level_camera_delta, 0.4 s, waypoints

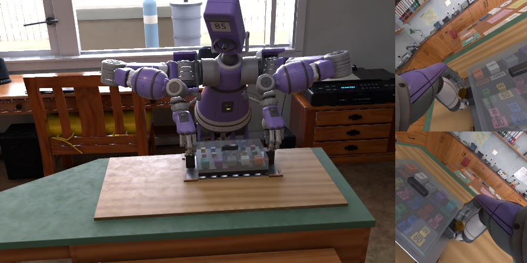R -48 692 1383, -1 100 0, 25 0 -97, 30, tips 15 24 124, 24 69 125, 7 70 125, -10 40 65. L 251 692 1406, 0 100 0, -25 -1 97, 30, tips 15 -25 124, 24 -70 125, 6 -70 125, -10 -40 65. Base. Camera 1633, -1 41 91, 100 2 0

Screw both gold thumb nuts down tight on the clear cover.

R500500499501418499494t500504500i500495500m500495500r500500500 L500499500501417499495t500497500i500506500m500505500r500500502 B500500500
